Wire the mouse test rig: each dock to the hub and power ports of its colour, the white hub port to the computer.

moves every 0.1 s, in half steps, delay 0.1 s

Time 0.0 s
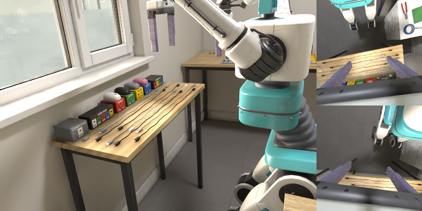C521 R570554551500600500450500413128e640486578 L501536506500600500450500413128e507483432

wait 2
R501500506502504501500
R502498517503508500500
R503496528504514501500e514498493
R505496538506520502500e522498489
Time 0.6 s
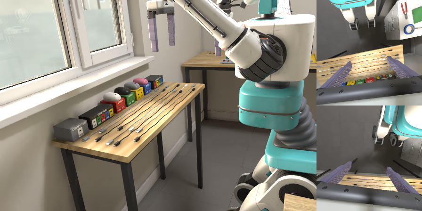C521 R570554553500600501447501415128e640486578 L501536506500600500450500413128e507483432

R509494546507526504500e527500489
R514494555507530504500e530502488
R518492564509534505500e534502487
R524492572512538505500e538504485
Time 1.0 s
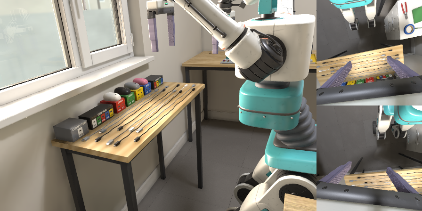C521 R572553564498600506430503428128e646486576 L501536506500600500450500413128e507483433

R532492578512544505500e541506482
R539494581509548505500e544510481
R549494582508550506500e546514481
R556498583508550506500e548518482
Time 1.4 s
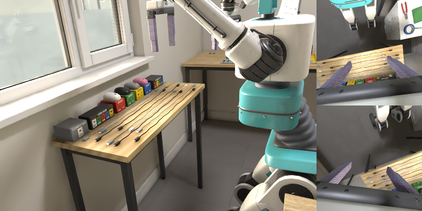C521 R579551581497599514410503456128e655488573 L501536506500600500450500413128e507483432

R563502580508552506500e546522481
R570508576506554505500
R575514569505554504500
R577518563505552504500e541530485
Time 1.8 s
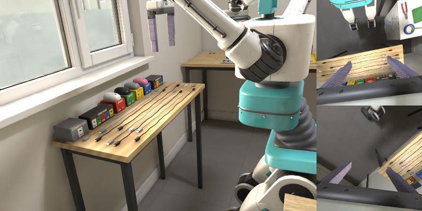C521 R593553598498598518400499494128e666494569 L501536506500600500450500413128e507483432

R580524558502552504500e541536487
R577532551500550503500e537538489
R574538542499546502500e532538490
R570542534497542500500e532540490
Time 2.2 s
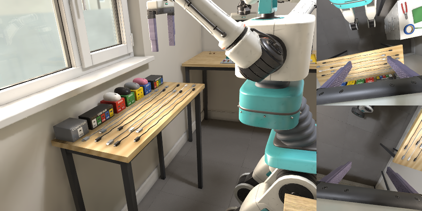C521 R608558609501598519404496528128e675502566 L501536506500600500450500413128e507483432

R567542526497540500500e526540493
R559542520497536500500e522540495
R550542515496532499500e518536497
R542542511496528499500e514532499
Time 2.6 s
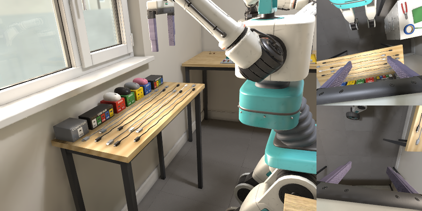C521 R624568615505599514418496557128e681511564 L501536506500600500450500413128e507483432

R536538506496524499500e511530499
R530532504496520499500e508524499
R523526503497514497500e506518499
R516520503498510499500e503512500
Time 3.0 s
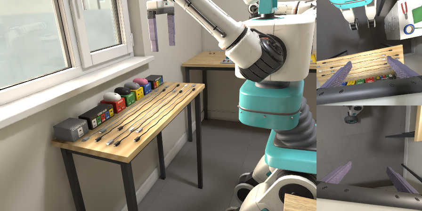C521 R631576617508599509429499571128e684517564 L501536506500600500450500413128e507483432

R510512500498508499500e503510500
R506506499e502506501
R500502500
hold
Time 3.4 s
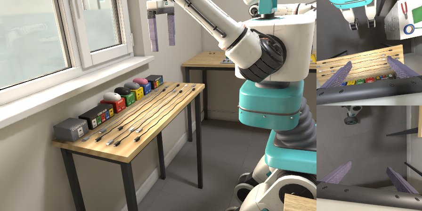C521 R633578617509599508433500574128e684519564 L501536506500600500450500413128e508483433

hold
hold
R500504500 L506522502502486501500
R500506500500500500460 L512544505500470503460
R500508500500500500460 L515554504500464503460
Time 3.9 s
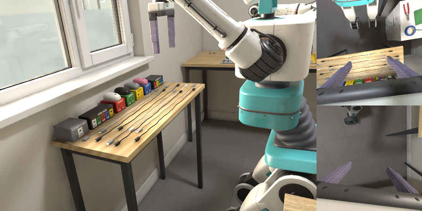C521 R633579617509599508432500574128e684519564 L501539506499600500457500410128e507483432

R500508500500500500460 L515554504502464504460
R500508500 L513552503502466504460e504496498
R500508500 L513552503500466503460e507494504
R500510500 L515552504500466503460
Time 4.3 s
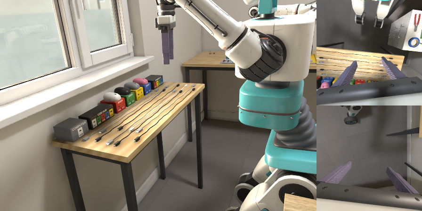C521 R633581617509599508433500574128e684519564 L504551507496600500482500402088e507483432

R500510500 L515552504500466503460
R500510500 L515552504500464503460
R500510500500500500460 L515552504502464504472
R500512500500500500460 L513552503502466504500e512496520
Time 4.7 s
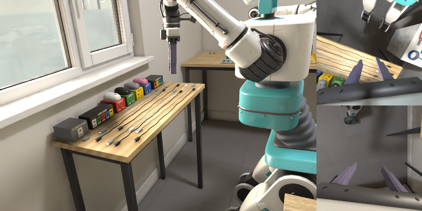C521 R633582617509599508433500574090e685519564 L507561508494600499506499400048e508482434

R501512498500500500460 L513552503500466503500e514496524
R500512500500500500460 L515552504499466502500
R500510500500500500462 L515552504497466503500
R500510500 L513552503499464504500
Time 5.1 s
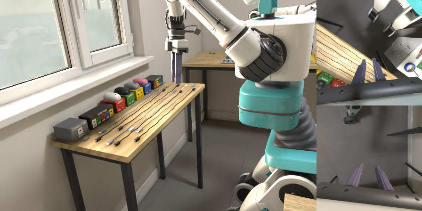C521 R633585617509599508433500574034e685519564 L511574509492600496535499406024e511482440

R500512500 L513552503500464503500
R500512500 L516552503500466503500
R500510500 L513550503497468503500e518504535
R500506500 L509530502499480502500
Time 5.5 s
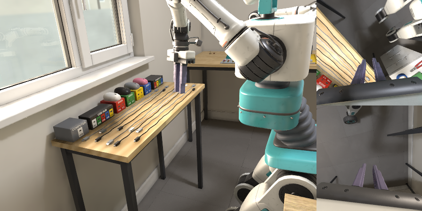C521 R633588617509599508432500574025e685520564 L514586510491599493558500419024e513483447

hold
hold
hold
L500500500 B501500500
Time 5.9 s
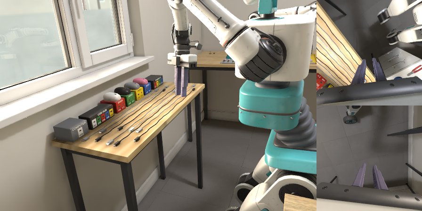C521 R633588617509599508433500574025e685520564 L514588510491599492563500422024e515484450

B510500500
B524500500
B536500500
B539500500
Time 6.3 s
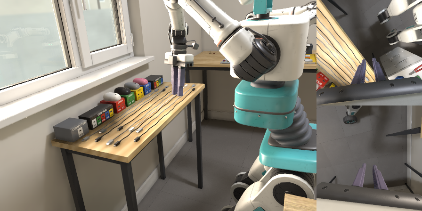C521 R629588619509599508433500574025e681520566 L511588512490599493563500422024e511483452

B531500500
B515500500
B507500508
B511500522
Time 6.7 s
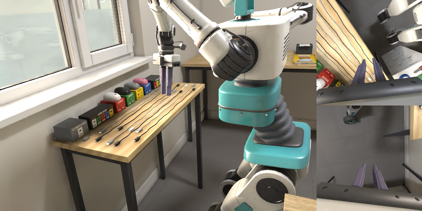C521 R617588626510599508432501574025e669520573 L499589518491599492563499422024e499484459

R497500500 B521501539
R492502504500498500500 B530502553
R494500501 L496502499 B536502563
L500500497500498500500 B539502567
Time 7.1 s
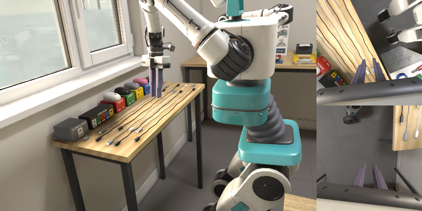C521 R588588633507599509423500564025e651520584 L485588511492599491572500431024e494484453

B538502565
B534502559
B528501548
B519501533
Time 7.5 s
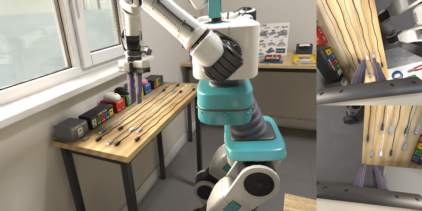C521 R543588637506599510412500548025e613520601 L465588497494599490585500447024e485483442

B509500516
R507500501 L503498503500502500500
hold
hold
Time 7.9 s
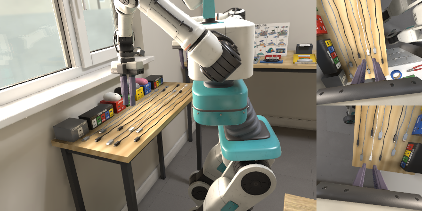C521 R532588636506599511410500544025e600519605 L461588494494599490587500450024e482484438

hold
hold
hold
R497530500500500500497 L497530500500494500500
R492560501 L494560501500490500500
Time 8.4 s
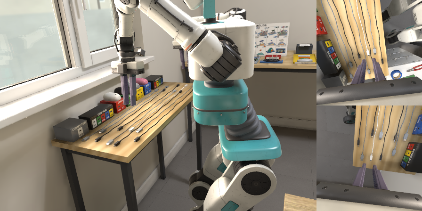C521 R533588636505599511410500544025e601519605 L461588494494599490586500450024e482484438

R489572501500502500500 L492574504500488500500
R489566501 L492566504499488502500
R494540501 L497540500
L500514500502498501500
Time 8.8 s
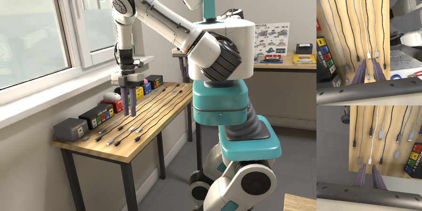C521 R531602637506599511411500545022e598520607 L459602494495599489590499457024e478490444

hold
hold
hold
R500500500
hold
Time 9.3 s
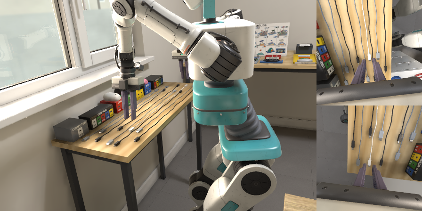C521 R531604637505599511411500545022e598520607 L459604494495599489591500458024e478491444

hold
R499524502 L500522500500502500496e499508514
R500546503 L502546501
R500550503 L500550503498502499500
R500540500 L499538502e485528509
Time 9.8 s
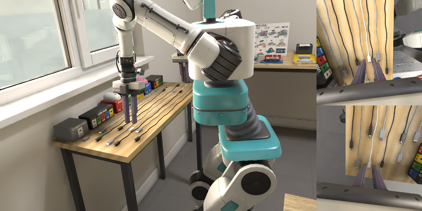C521 R531610637505599511411500545022e596521608 L460610495495599489590500457024e477493447

R498530499 L500530500e484524500
R500522500 L500522500e487520497
R500512500 L500512500e493510496
hold
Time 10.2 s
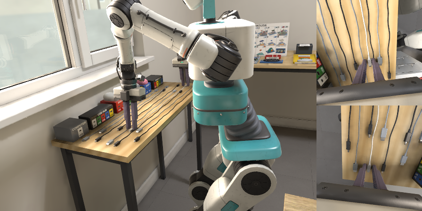C521 R531616637505599511411500545022e595522610 L460616495495599489590499457020e474498448

R500500500
R500500500500500500478 L500502500500500500480
hold
hold
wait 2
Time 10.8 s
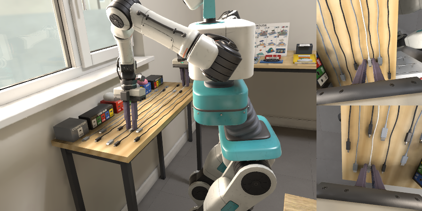C521 R531616637505599511411500545012e594522610 L460616495495599489590500457020e474499447

hold
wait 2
R500462500500496500500e511502493 L501470498499502502500
R498422499500490500500e523496485 L501436498497504500500
R500398497500484500500e521492484 L500412497496508502500
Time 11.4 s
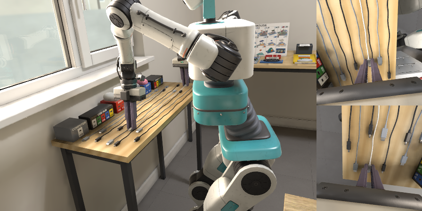C521 R531616637505599511411500545012e596522609 L460615495495599489590500457012e475497447

R494396492500478497500e513494490 L495406493492512504500
R478406474500474497500 L486410483492512504500
R461424453500474500500 L473420470492512504500
R446456430500476500500 L458444450492512504500
